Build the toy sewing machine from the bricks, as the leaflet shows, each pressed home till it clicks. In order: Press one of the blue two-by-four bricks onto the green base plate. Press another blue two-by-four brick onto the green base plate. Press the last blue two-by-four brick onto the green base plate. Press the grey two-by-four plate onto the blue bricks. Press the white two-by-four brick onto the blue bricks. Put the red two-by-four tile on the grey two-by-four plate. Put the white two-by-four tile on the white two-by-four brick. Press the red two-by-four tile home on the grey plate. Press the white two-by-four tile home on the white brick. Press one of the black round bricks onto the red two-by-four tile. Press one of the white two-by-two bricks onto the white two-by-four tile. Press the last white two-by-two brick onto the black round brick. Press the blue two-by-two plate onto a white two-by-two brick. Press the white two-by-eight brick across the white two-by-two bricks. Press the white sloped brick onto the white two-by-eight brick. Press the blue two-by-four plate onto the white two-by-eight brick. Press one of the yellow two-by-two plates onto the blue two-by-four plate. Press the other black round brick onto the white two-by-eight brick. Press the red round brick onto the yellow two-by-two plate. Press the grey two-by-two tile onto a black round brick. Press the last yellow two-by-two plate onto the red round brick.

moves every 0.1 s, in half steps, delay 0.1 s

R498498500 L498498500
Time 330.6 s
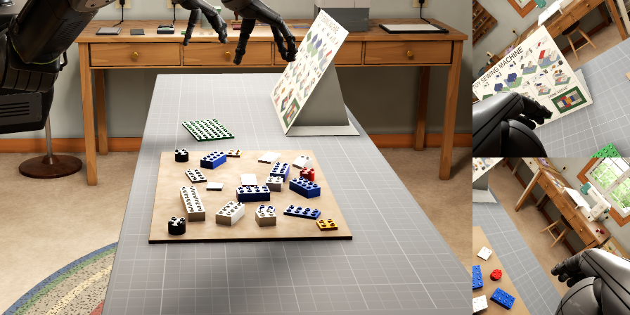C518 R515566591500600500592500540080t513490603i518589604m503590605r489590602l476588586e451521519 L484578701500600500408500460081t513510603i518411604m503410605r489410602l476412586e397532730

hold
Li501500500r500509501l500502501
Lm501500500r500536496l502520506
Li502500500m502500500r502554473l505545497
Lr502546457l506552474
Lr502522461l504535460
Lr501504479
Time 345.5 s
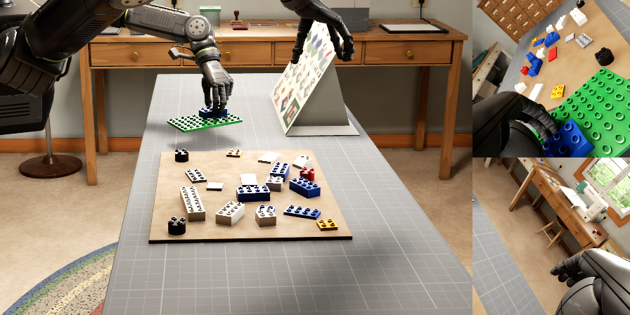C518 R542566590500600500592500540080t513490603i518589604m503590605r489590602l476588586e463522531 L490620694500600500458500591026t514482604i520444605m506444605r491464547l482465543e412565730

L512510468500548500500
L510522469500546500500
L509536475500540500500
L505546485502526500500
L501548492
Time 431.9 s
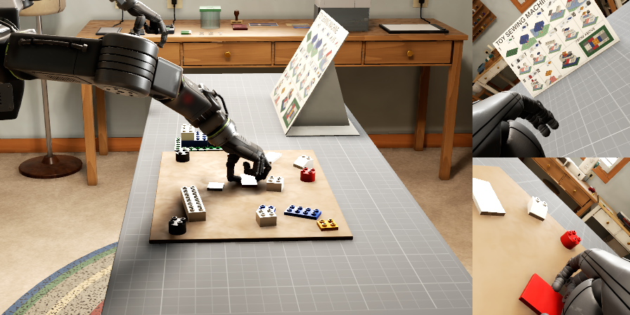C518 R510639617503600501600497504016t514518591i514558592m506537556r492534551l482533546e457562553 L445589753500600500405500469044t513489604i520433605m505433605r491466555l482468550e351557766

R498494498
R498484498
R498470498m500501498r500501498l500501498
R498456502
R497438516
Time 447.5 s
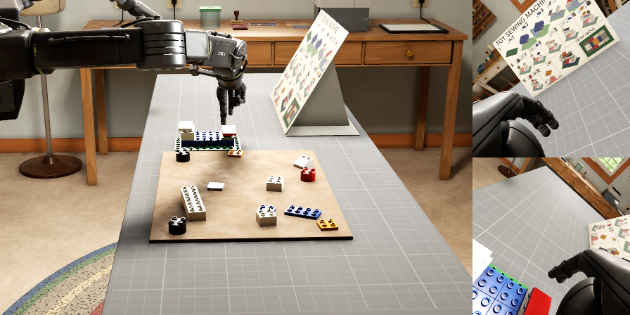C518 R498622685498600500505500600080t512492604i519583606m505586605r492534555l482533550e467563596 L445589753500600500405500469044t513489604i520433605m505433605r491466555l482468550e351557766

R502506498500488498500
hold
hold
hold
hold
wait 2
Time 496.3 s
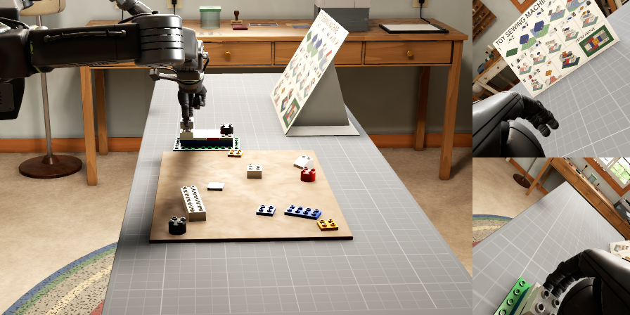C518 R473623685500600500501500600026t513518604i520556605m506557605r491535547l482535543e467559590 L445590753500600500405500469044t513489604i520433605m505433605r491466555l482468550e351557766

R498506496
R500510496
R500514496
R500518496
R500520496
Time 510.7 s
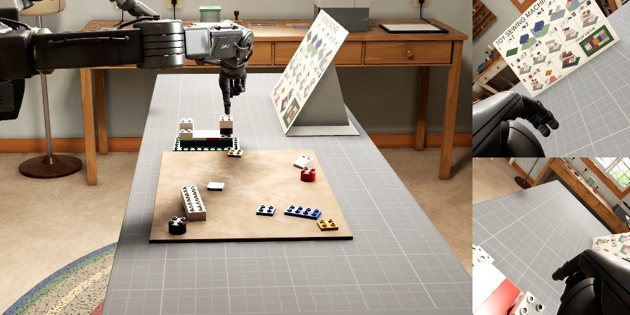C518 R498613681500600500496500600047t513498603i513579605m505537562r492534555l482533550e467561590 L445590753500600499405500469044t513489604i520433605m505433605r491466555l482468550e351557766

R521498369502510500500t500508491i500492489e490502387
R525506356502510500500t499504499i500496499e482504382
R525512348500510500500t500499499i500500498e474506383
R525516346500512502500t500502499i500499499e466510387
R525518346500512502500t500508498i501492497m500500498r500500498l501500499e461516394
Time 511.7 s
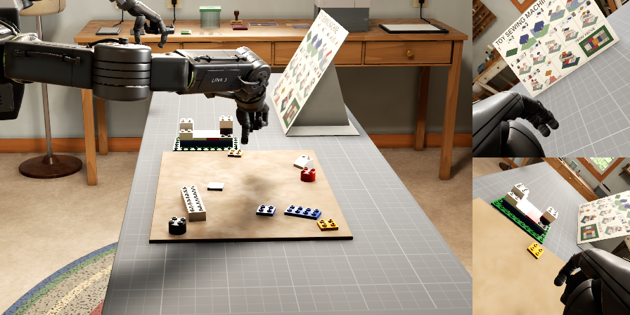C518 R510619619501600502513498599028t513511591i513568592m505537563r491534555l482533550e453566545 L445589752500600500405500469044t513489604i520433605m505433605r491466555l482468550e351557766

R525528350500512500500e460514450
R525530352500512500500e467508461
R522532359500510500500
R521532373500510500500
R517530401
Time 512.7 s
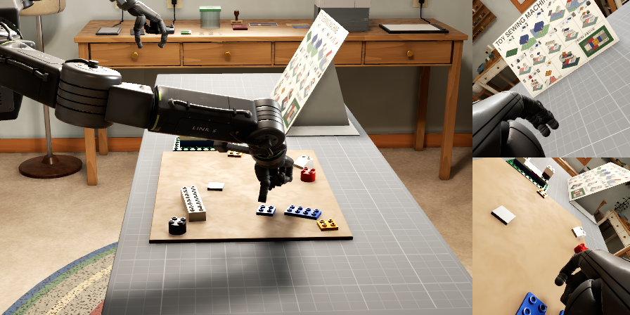C518 R518630576500600504524496597029t513511591i513569592m505537562r492534555l482533550e444571535 L445589752500600500405500469044t513489604i520433605m505433605r491466555l482468550e351557766

hold
hold
hold
R498498504
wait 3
R496526502t500502500i500497500
R496548504500500498500t501505500i501495500
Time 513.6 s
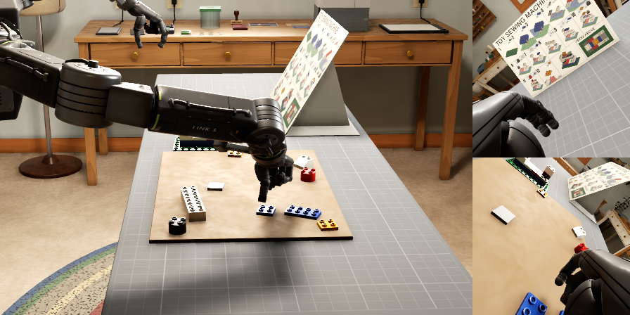C518 R518630576501600503524496597029t513511591i513569592m505537562r492534555l482533550e444571535 L445589752500600500405500469044t513489604i520433605m505433605r491466555l482468550e351557766

R496554504t501505500
R498540502t501505500i501495500
R498520500t500503500i500495500
Ri501495500
Rt500501500i501495500
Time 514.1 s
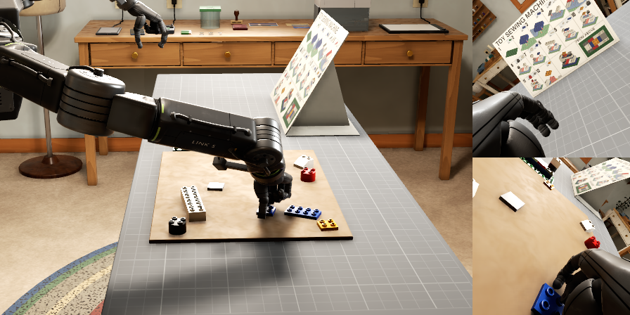C518 R518639576501600504524496597020t514517590i514561592m505537562r492534555l482533550e445574536 L445589752500600500405500469044t513489604i520433605m505433605r491466555l482468550e351557766

Rt500502500i500495500
Rt500499500i500499499
Rt500502499i500497498m500500499r500500499l500500499
Rt500504499i501496498m500500497r500500497l500500498
Rl501500498
R498500500t500504500i501494499m500500497l501500498
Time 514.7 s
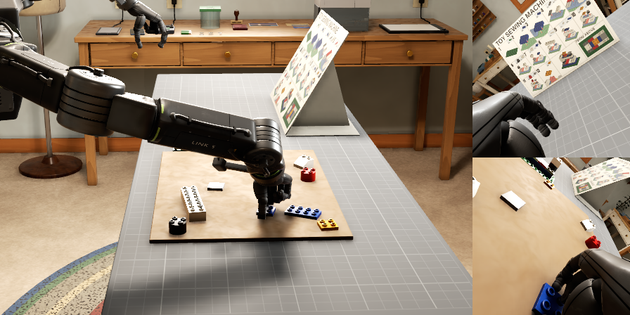C518 R518639576501600503524496597017t514518590i514558591m505537561r492534554l482533549e445574536 L445589752500600500405500469044t513489604i520433605m505433605r491466555l482468550e351557766

Rm500500497r500500498l501500498
Rr500500498
Rm500500497r500500498l500500498
hold
Rm500500498r500500498l500500498
R498494500t501504498m500500498r500500498
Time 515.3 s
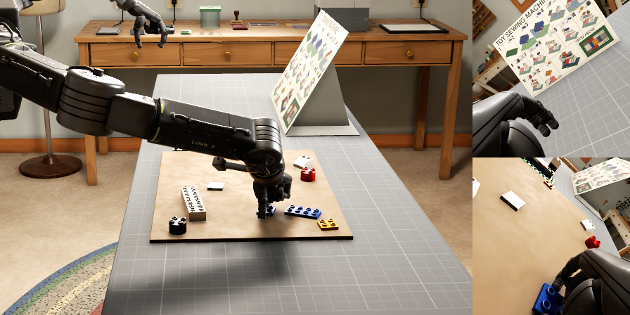C518 R518638576501600503524496597016t514518591i514558592m505537556r492533551l482533546e445574536 L445589752500600500405500469044t513489604i520433605m505433605r491466555l482468550e351557766

R498484500
R498468500t500504498m500501498r500501498l500501499
R496456504
R488444525500498500500e495474492
R477440554500496502500e495470494
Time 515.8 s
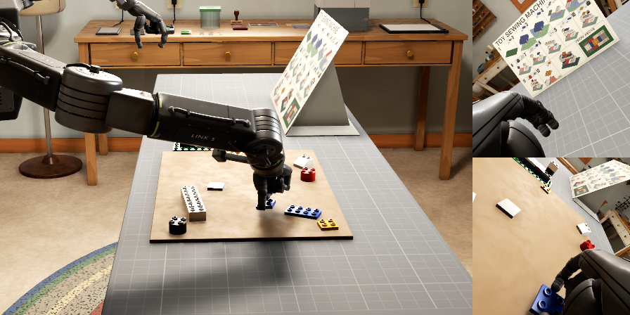C518 R517632577501600503524496597016t514519591i514558592m505538553r492534548l482534544e444571535 L445589752500600500405500469044t513489604i520433605m505433605r491466555l482468550e351557766

R462446593500494502500r499501499l500501499
R449456622500492504500
R442464639502490504500
R439470645502490504500
R437472647502490504500e533484533
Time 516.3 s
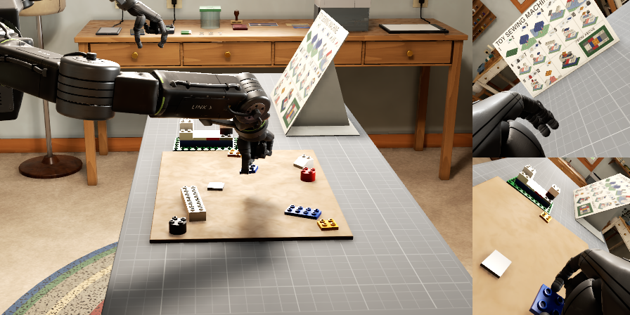C518 R507623602499600503518497598016t514519591i514558592m505538553r491535547l482535543e446567536 L445589752500600500405500469044t513489604i520433605m505433605r491466555l482468550e351557766

R437476647502490504500e538482543
R437476647502490502500e545480556
R439478647504490502500e547484562
R439480645502490504500e550482575
R439480645502490504500e551486585
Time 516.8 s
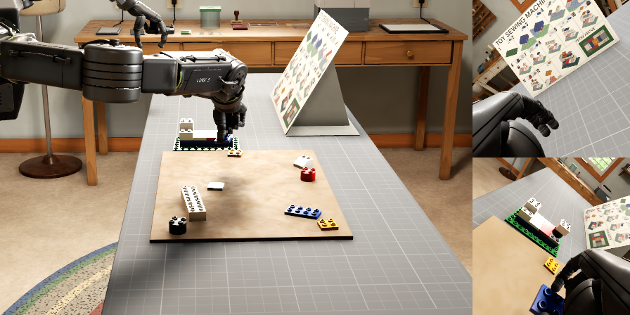C518 R494618635496600503511497599016t514519591i514558592m505538553r491535547l482535543e455563548 L445589752500600500405500469044t513489604i520433605m505433605r491466555l482468550e351557766

R437484647502490504500e550484597
R437484647502492502500e545486602
R437488647502492502500e540486612
R439492643502492502500e534486619
R442502635502490504500e526494621
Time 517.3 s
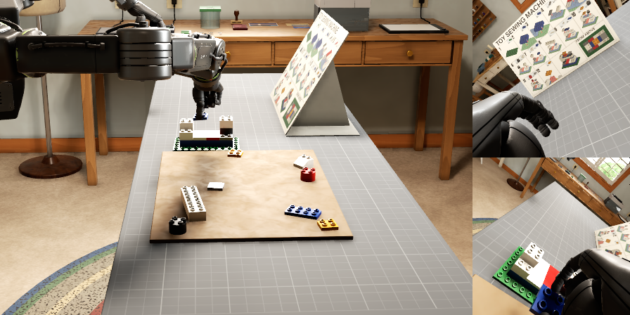C518 R482615664494600503505497600016t514519591i514558592m505538553r491535547l482535543e463560566 L445589753500600500405500469044t513489604i520433605m505433605r491466555l482468550e351557766

R449514622502492502500e518506616
R464528585502494502500e509514581
R480536546
R493530513
hold
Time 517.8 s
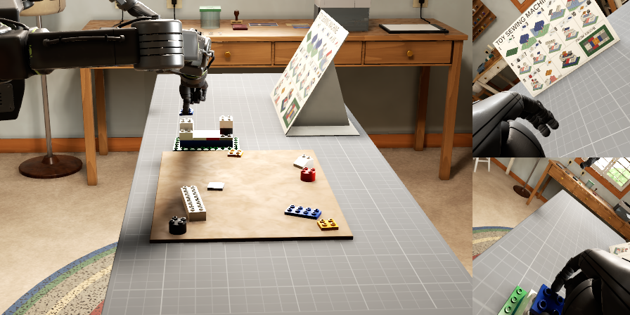C518 R473620684491600503500497600016t514519591i514558592m505538553r491535547l482535543e467561588 L445590753500600500405500469044t513489604i520433605m505433605r491466555l482468550e351557766

hold
hold
hold
hold
hold
R500498496
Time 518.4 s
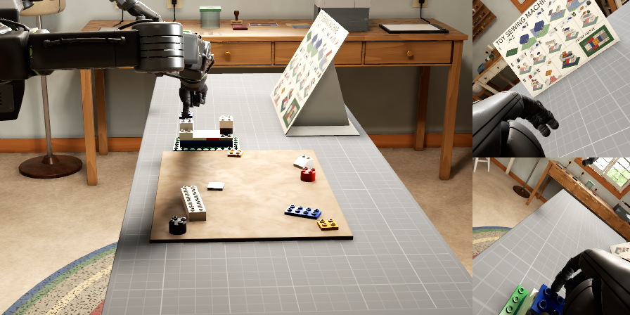C518 R473621684492600503500497600016t514519591i514558592m505538553r491535547l482535543e467562588 L445589753500600500405500469044t513489604i520433605m505433605r491466555l482468550e351557766

hold
hold
R498500496
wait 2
R498504496503498506500i501492496r500501500
R498508496505496512500t499507498i502489495
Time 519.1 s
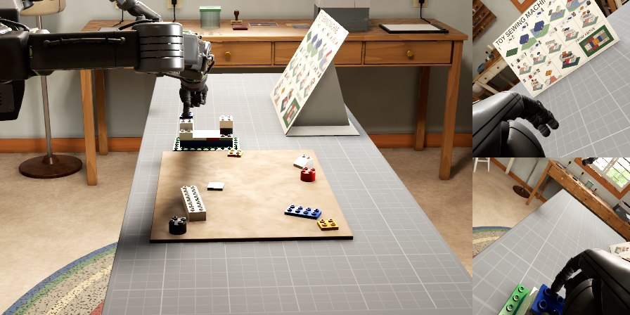C518 R473621684491600503500497600016t514519591i514558592m505538553r491535547l482535543e467562588 L445589753500600500405500469044t513489604i520433605m505433605r491466555l482468550e351557766

R500510496505496512500t499508497i502488494
R500506496t499510496i502487494
R496504498
hold
R496500496
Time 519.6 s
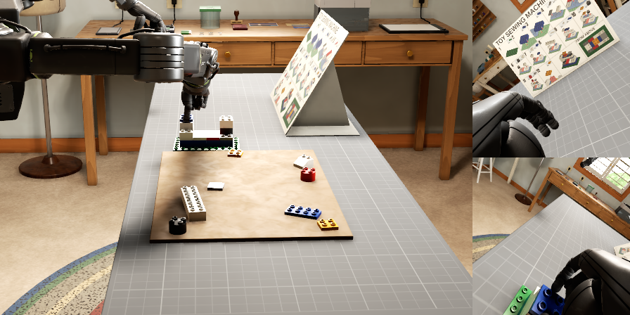C518 R473623684485599505499495600016t513519591i514558592m505538553r491536547l482535543e467566587 L445589753500600500405500469044t513489604i520433605m505433605r491466555l482468550e351557766

R501500494
R502500496
R504500498
R502500502
R498500502
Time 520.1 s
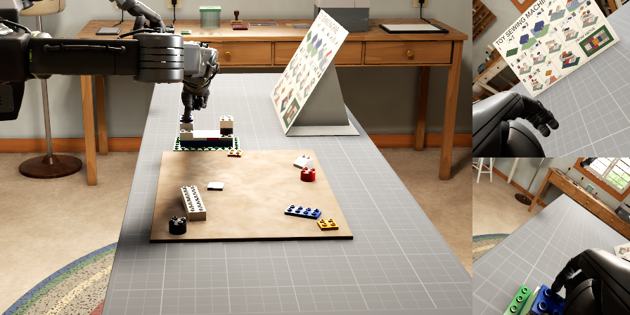C518 R473623684485599505499495600016t513519591i514558592m505538553r491536547l482535543e467566587 L445589753500600500405500469044t513489604i520433605m505433605r491466555l482468550e351557766

R494502499
R492502497
R496504496
R498508496
R500512496
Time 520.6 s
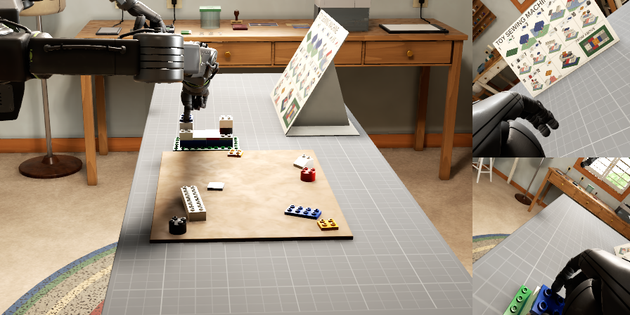C518 R473623684486599505499494600016t513519591i514558592m505538553r491536547l482535543e467566587 L445589753500600500405500469044t513489604i520433605m505433605r491466555l482468550e351557766

R500518496
R500522496
R500522496
R500520498
hold
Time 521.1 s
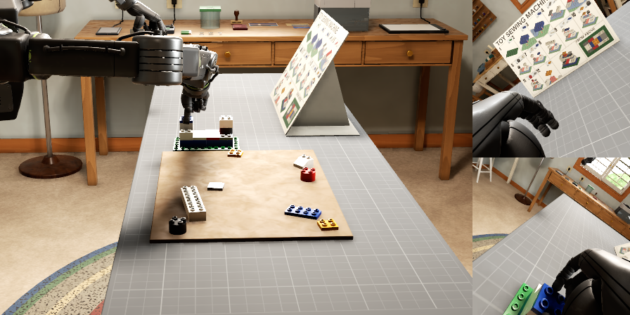C518 R473624684486599506499494600017t514519590i514559591m505538553r491536547l482535543e467568587 L445589753500600500405500469044t513489604i520433605m505433605r491466555l482468550e351557766

hold
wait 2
R498504496t500505499i501493499
R498496496t500500501i500499500
R498492498t500499500i500501500
R498490498t500498500i500502500
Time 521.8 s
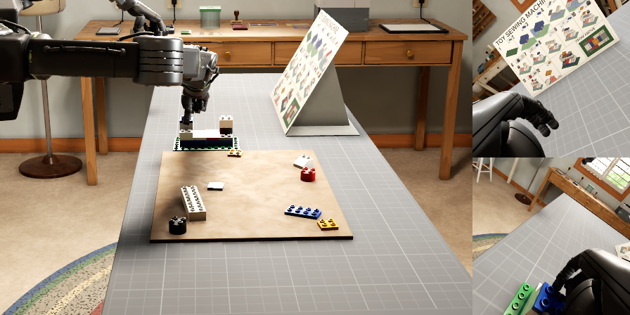C518 R473625684485599505499495600017t514519590i514559591m505538553r491536547l482535543e467567587 L445590753500600500405500469044t513489604i520433605m505433605r491466555l482468550e351557766

Rt500497499i500503500
R498490498t499496500i499503500
R498484498i499504500m500499504r500500503l500500501
R498470498m500499506r500499503l500498504
R498440496m500499506r500498506l500499504e500466500
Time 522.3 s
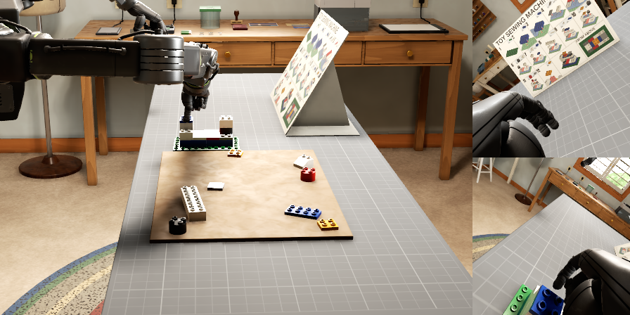C518 R473622684485599505499494600023t513514590i514563591m505537555r491536548l482535544e467566587 L445589753500600500405500469044t513489604i520433605m505433605r491466555l482468550e351557766

R498416496m500500505r500499503l500499502e498452496
R498422498m500500504r500500503l500500501
R498450498r500500502l500500501
R498478498l500500502
R500492498r500500502l501500501
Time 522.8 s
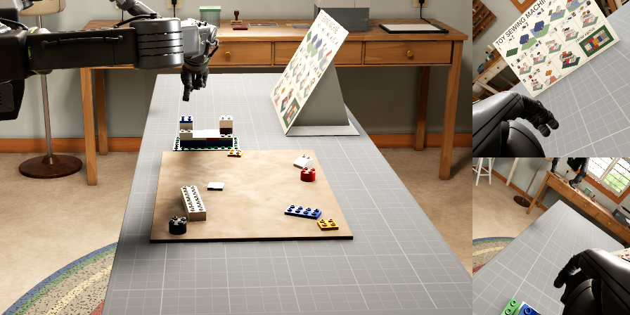C518 R473609684486599505499494600024t513514590i513565591m505537562r492534554l481533547e467559586 L445589753500600500405500469044t513489604i520433605m505433605r491466555l482468550e351557766

Rl501500501
Rr500500501l501500501
hold
Rl500500501
hold
B503502496
B512509483
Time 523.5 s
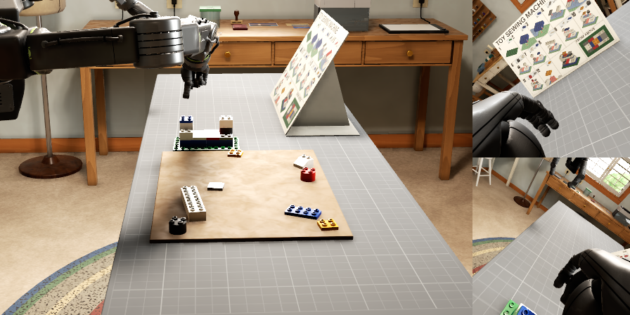C518 R473608684485599505499495600024t513514590i513565591m505537562r492534555l482533549e467559586 L445589753500600500405500469044t513489604i520433605m505433605r491466555l482468550e351557766

B525519466
B537527452
B544531444
B546532442
B542529446
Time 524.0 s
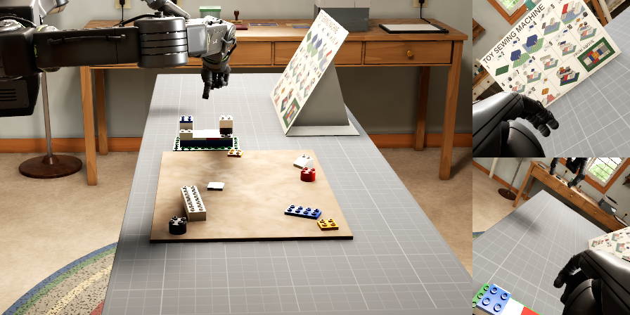C518 R492609682486599507514495599024t513514590i513565591m505537562r492534555l482533550e471559586 L474590755500600499401500484044t513489604i520433605m505433605r491466555l482468550e388557783

B533523457
B520514473
hold
hold
hold
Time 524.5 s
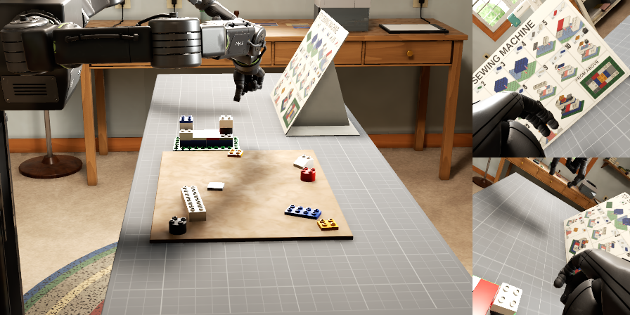C518 R506609679487599509524495597024t513514590i513565591m505537562r492534555l482533550e473558585 L496590752500600500400500495044t513489604i520433605m505433605r491466555l482468550e407557789

hold
hold
hold
hold
hold
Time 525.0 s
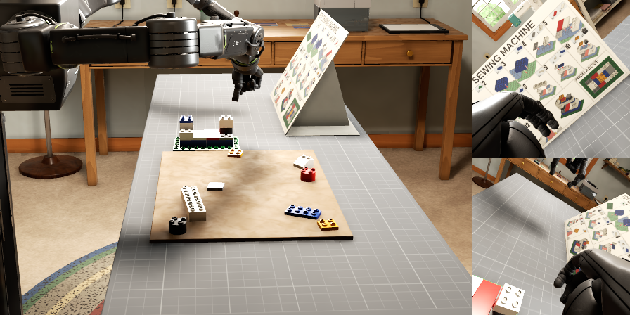C518 R505609679487599509524495597024t513514590i513565591m505537562r492534555l482533550e474559585 L495590752500600499400500494044t513489604i520433605m505433605r491466555l482468550e407557789

hold
hold
hold
hold
hold
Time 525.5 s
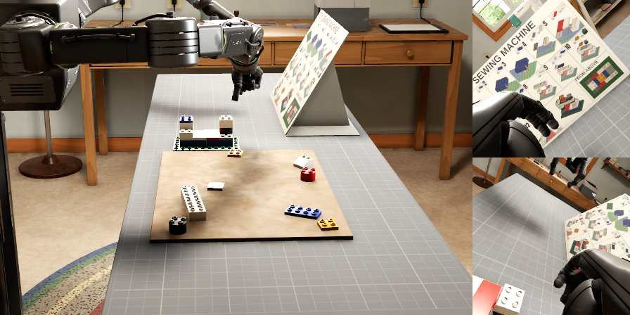C518 R505609679487599509524495597024t513514590i513565591m505537562r492534555l482533550e474559585 L495590752500600500400500494044t513489604i520433605m505433605r491466555l482468550e407557789

Rt501499502i500502503m500500502
Rt501494509i501509510m499502515
Rt502486513i503517513m499516533
Rt502479511i506521509m500544539
Rt501481505m501547529
Rt499489501i504507500
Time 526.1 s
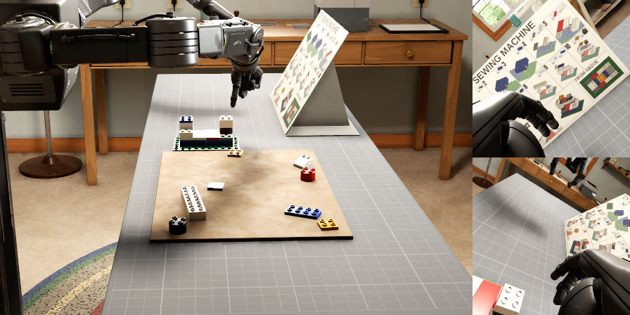C518 R505609679487599509524495597072t515494604i518587604m505571604r492534555l482533550e474559585 L495590752500600500400500494044t513489604i520433605m505433605r491466555l482468550e407557789

Rt498496500m501519501
Rt498498500
hold
R497498496t499502500i500496501m500500499
R495494485500504500500t499507501i500488501m500493499
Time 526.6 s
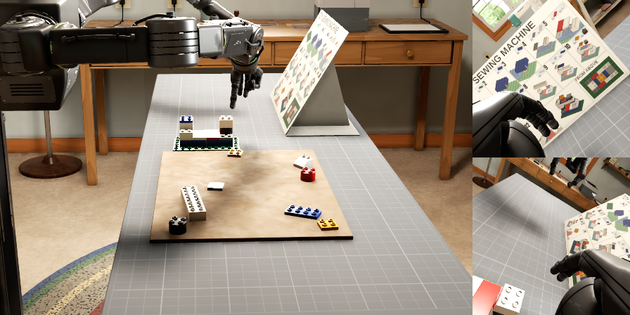C518 R505608679487599509524495597080t513490603i520588604m505589605r492534555l482533550e474559585 L495590752500600500400500494044t513489604i520433605m505433605r491466555l482468550e407557789

R490490465500512498500t500513501i500484501m500488500
R482492432497522496500t500514500m500487500
R475496399497532496500t500505500m500494500
R468504372495542497500t500505500m500495500e437468391
R465510356495548497500m500497500e419472380
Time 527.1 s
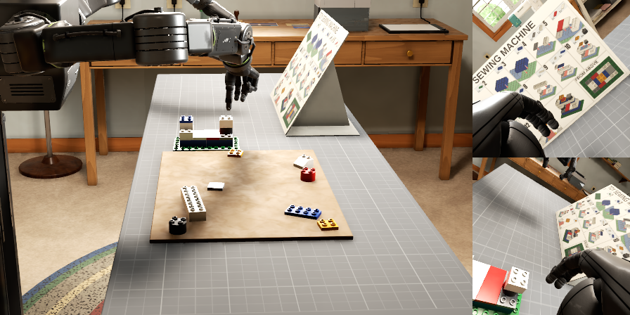C518 R501608663491599509541495591058t513503604i520573605m505576605r492534555l482533550e466554570 L495589752500600499400500494044t513489604i520433605m505433605r491466555l482468550e407557789

R462514348495550497500e404482380
R461518344493552497500m500498500
R461520344493552497500
R461524344491552497500
R463526344492552499500
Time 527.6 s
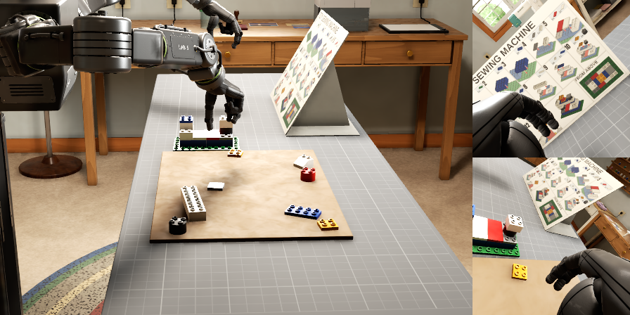C518 R494612630497600508572496569054t513506604i520572605m505573605r492534555l482533550e443555545 L495589752500600499400500494044t513489604i520433605m505433605r491466555l482468550e407557789

R464528346492552499500
R464530346492552499500
R464532348492552499500
R465534354492548501500
R467536366492544501500
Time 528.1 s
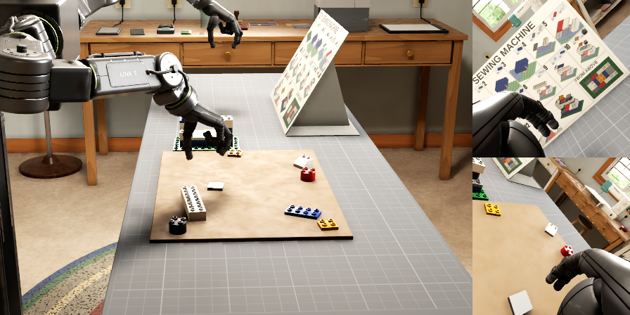C518 R487617600501600504591498540054t513506604i520572605m505573605r492534555l482533550e419564534 L495589752500600500400500494044t513489604i520433605m505433605r491466555l482468550e407557789

R473534391492536501500
R480532420492528501500e439522498
R488522453e470514501
Re486512500
hold
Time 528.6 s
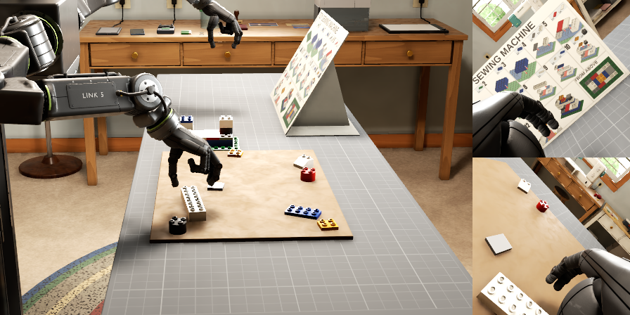C518 R483624581500600500598500520054t513506604i520572605m505573605r492534555l482533550e400571532 L495589752500600500400500494044t513489604i520433605m505433605r491466555l482468550e407557789

R498500498
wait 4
R498498502
hold
hold
hold
